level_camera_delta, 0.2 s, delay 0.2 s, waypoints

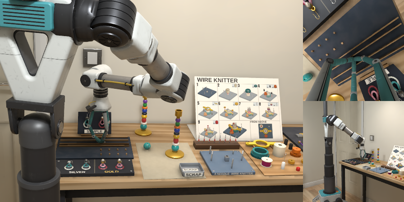R -166 700 1435, 4 100 -1, -53 3 84, 0, tips 0 -2 198, 4 4 199, -4 4 199. Base. Camera 720, 2 33 94, 100 -7 0

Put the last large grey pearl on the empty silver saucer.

R515500502500500500548t500525488i468480481m531480481 B500500500
